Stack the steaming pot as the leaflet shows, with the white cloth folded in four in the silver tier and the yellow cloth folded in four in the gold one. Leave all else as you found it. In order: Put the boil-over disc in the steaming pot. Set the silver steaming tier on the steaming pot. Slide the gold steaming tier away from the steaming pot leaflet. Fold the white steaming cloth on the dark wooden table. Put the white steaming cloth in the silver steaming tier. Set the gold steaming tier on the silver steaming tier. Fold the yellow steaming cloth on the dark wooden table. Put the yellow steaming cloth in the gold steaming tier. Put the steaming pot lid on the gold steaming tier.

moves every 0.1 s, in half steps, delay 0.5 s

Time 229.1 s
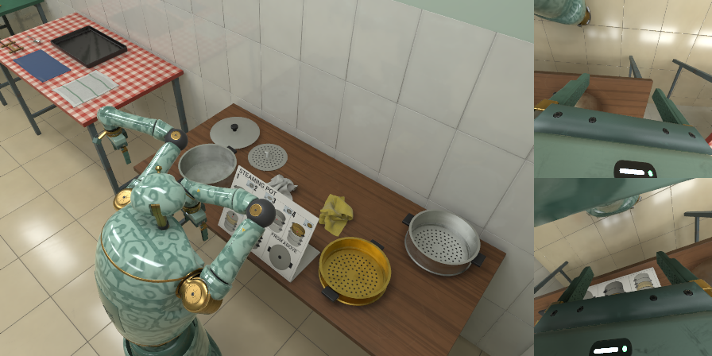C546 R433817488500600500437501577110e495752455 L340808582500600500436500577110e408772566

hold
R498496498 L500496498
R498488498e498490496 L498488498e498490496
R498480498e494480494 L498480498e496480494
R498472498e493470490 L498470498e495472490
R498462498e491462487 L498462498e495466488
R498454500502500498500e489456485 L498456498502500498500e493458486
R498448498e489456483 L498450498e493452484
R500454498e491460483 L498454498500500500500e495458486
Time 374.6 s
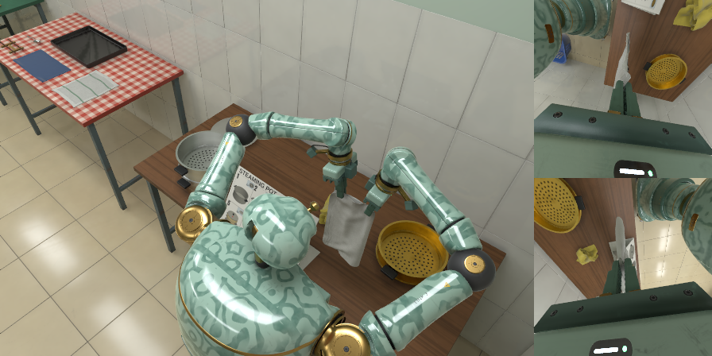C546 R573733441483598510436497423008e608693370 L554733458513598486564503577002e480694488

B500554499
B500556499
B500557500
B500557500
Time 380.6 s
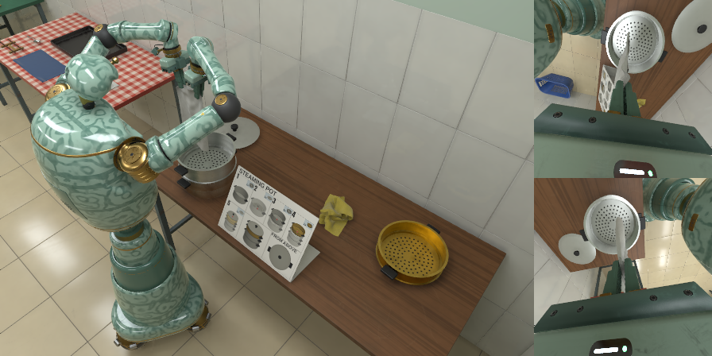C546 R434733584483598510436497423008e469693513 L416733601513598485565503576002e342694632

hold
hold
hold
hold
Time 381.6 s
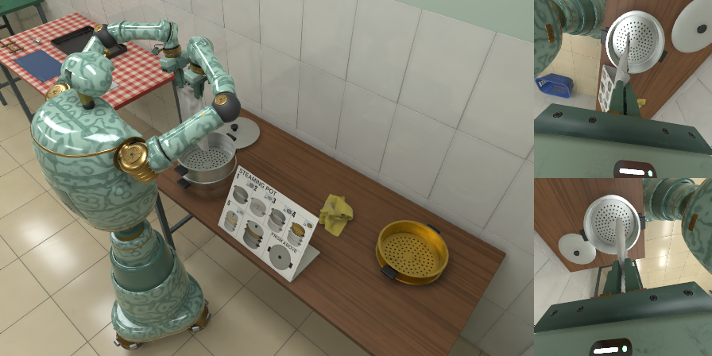C546 R434733584483598510436497423008e469693513 L416733601513598485565503576002e342694632

R491582494 L490584493
R499580498 L497580500
R508572507 L507572510
R515564516 L515564516
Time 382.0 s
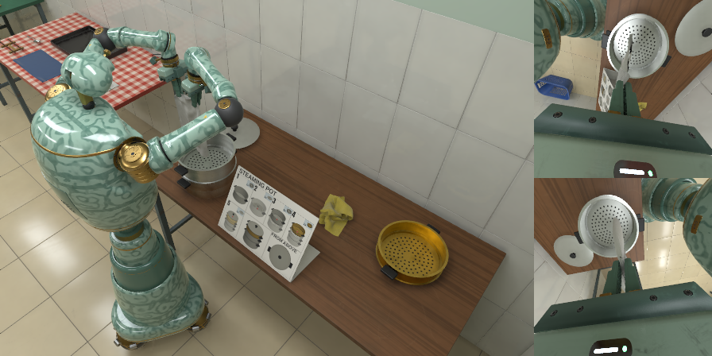C546 R430743582483598510436497423008e471699513 L411744599513598486564503577002e339700635

R524558525 L524558525
R528552531 L530552533
R534550535 L534550535
R536552538 L536552538
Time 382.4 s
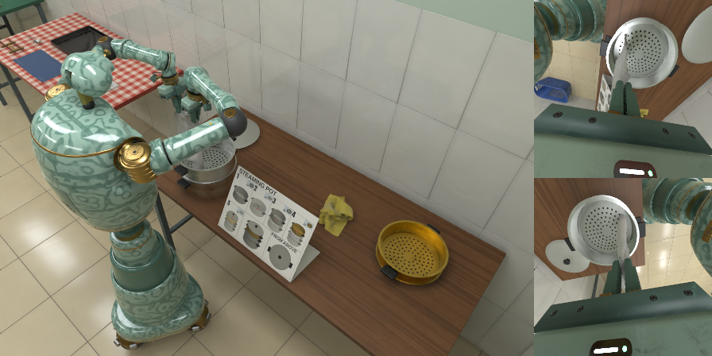C546 R428759581483598510436497423008e473710513 L409760598513598485564503577002e338712638

R537554540 L537554540
R540556543 L540556543
R541558544 L540558543
R540558543 L541558544
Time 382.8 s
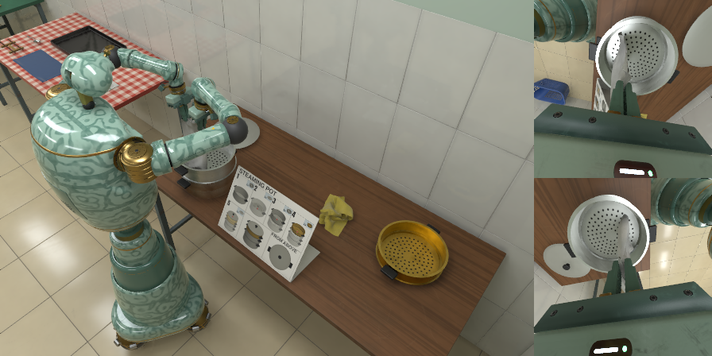C546 R432774585483598510436497423008e473719516 L413775602512598485564504576002e340721638

R540556543 L541556544
R540556543 L540556543
R540554543 L540554540
R534550539 L539550538
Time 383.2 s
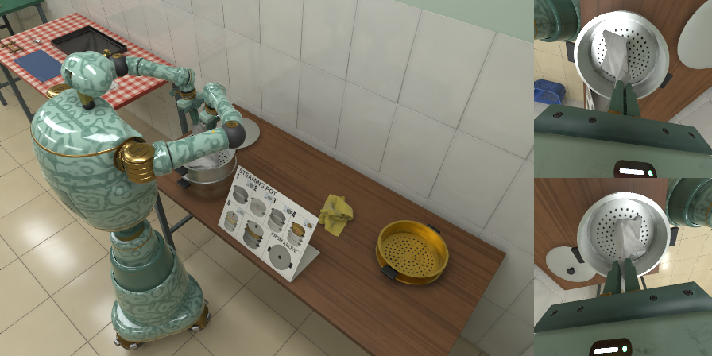C546 R441787595483598510436496423008e470728521 L422788612512598485565504576002e345730635

R524538529 L527536530
R516524518 L516522518
R509508508 L509508508
R502500503500500500500
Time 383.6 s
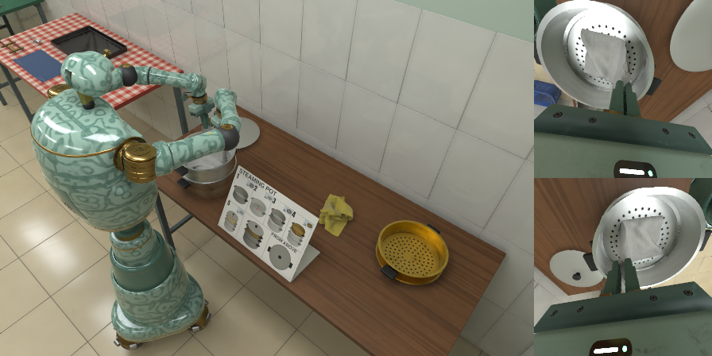C546 R450801605483598510436496423008e463737528 L431802622512598485565504576002e353738630

hold
hold
R499498498
hold
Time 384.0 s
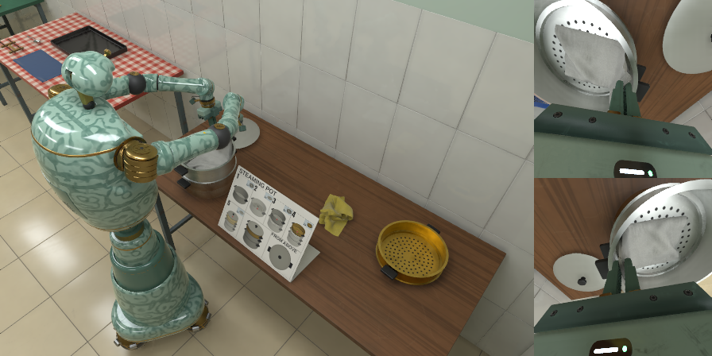C546 R456810612483598510436497423008e455742536 L437810629512598485565504576002e361743623

hold
hold
hold
R490498490 L490498490500498500500
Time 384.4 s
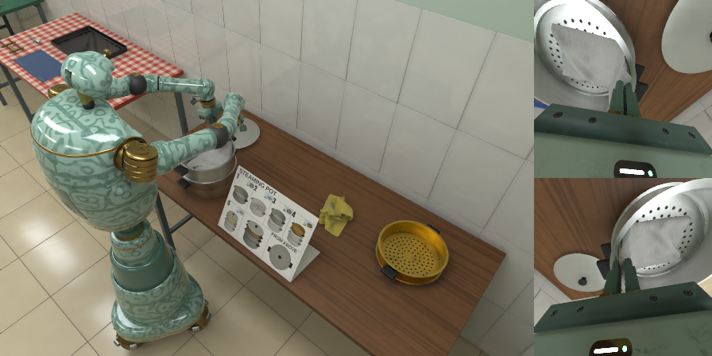C546 R457810612483598510436497423008e454742537 L438811629512598485565503576002e362743623

R480498480 L480498480
R470504467500498500500 L468502467
R462512459 L460510457
R462522459500498500500e526506465 L462522459500498500500
R464530462 L464532462
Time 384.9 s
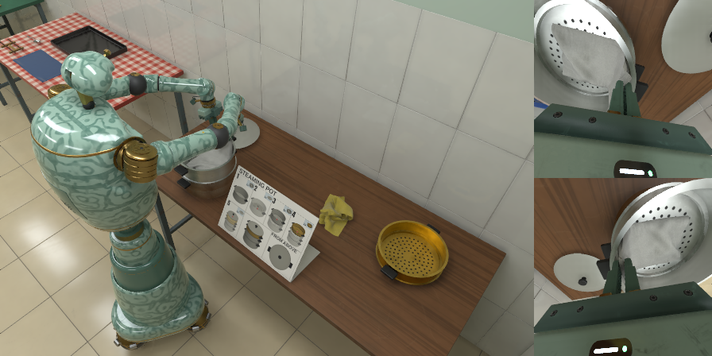C546 R457810612483598510436497423008e454742537 L438811629512598485565503576002e362743623

R466536465 L469534466
R470534470 L472534469
R480526477 L480526477
R486516485 L486518485
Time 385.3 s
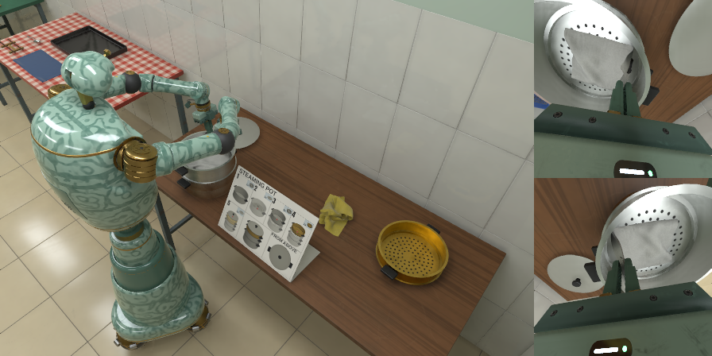C546 R450811605483598510437497423008e461743529 L432812623513598486564503577002e354744628

R491508492 L492508493
R498502497
hold
hold
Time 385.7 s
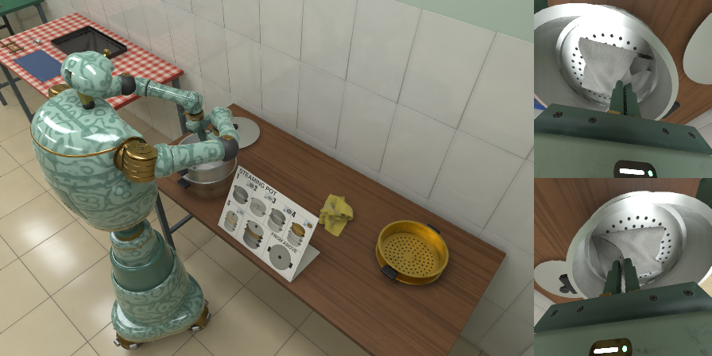C546 R443819598483598510437497422008e464746524 L425819615513598486563503578002e348748630

R494500495 L494500492
R488504487 L486504485
R478510477 L476510478
R471518472500502500500 L471518472500502500500
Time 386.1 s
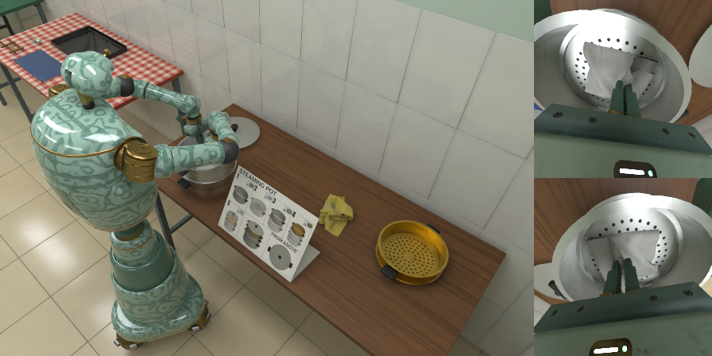C546 R441821596483598510437497422008e464748522 L423822613513598486563503578002e347749630

R471528472 L471526472e485510504
R474536472 L475534474e487512500
R476540475 L478538477
R479540478 L480538480
